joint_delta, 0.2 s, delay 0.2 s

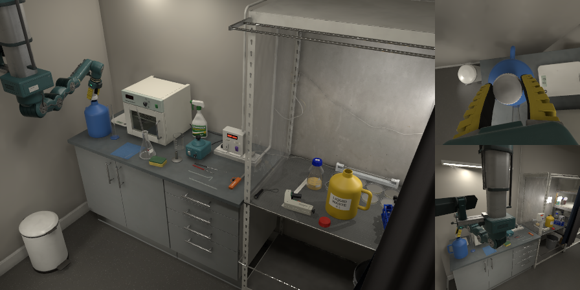R joints 70 76 13 15 21 -98 -74, 244 -573 284, 37 5 -93, 15 -99 0, 53. Torso joints 341. Base. Camera -1813 1051 1369, 47 -72 -51, -84 -54 -1

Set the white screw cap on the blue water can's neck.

R500480490507499523492490 B500500500
